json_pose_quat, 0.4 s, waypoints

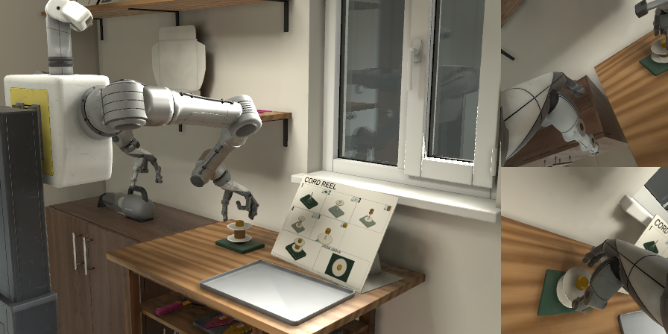R 693 -14 111, 0 2 -100, 89 -45 -1, 81, tips 11 4 134, 25 101 135, 7 100 135, -11 43 71. L 517 289 218, 0 0 -100, -99 -12 0, 104, tips 9 11 133, 26 -112 135, 7 -113 135, -11 -43 71. Base. Camera -703 -1446 673, 70 69 -19, 70 -72 -1
{"right": {"position": [0.693, -0.014, 0.111], "rotation": [0.010, -0.851, -0.525, -0.006], "gripper": 0.081, "thumb": [0.011, 0.004, 0.134], "index": [0.025, 0.101, 0.135], "middle": [0.007, 0.100, 0.135], "ring": [-0.011, 0.043, 0.071]}, "left": {"position": [0.517, 0.289, 0.218], "rotation": [0.000, -0.748, 0.664, 0.003], "gripper": 0.104, "thumb": [0.009, 0.011, 0.133], "index": [0.026, -0.112, 0.135], "middle": [0.007, -0.113, 0.135], "ring": [-0.011, -0.043, 0.071]}, "base": [0.000, 0.000, 0.000]}

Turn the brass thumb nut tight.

{"right": {"position": [0.691, -0.016, 0.110], "rotation": [0.010, -0.840, -0.543, -0.005], "gripper": 0.050, "thumb": [0.014, 0.020, 0.134], "index": [0.025, 0.085, 0.135], "middle": [0.007, 0.082, 0.135]}, "left": {"middle": [0.007, -0.112, 0.135]}}
